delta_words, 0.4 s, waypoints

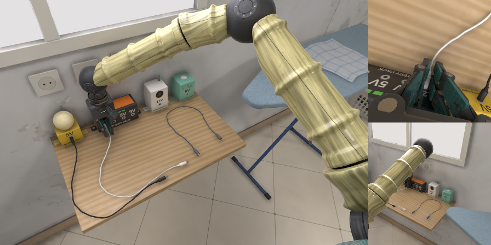R -254 705 605, -1 100 0, -85 0 -53, 10. Camera 752, 4 73 68, 100 -6 0

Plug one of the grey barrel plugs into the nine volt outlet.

R right 1 up 1 near 2 tipaway 0 open 18
